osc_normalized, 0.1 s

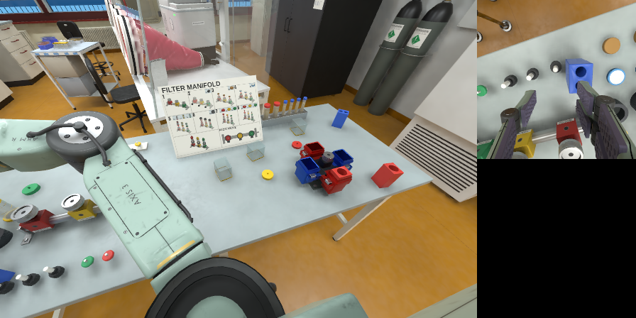R 488 512 144, -1 -1 -100, 30 95 -1, 53. Base. Head -17 46. Camera 233 -24 549, 67 -20 -72, -29 -96 0

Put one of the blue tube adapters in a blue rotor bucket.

[0.001, 0.066, -0.044, 0.000, 0.000, 0.000, 0.11, 0.000, 0.000, 0.000, 0.000, 0.000]
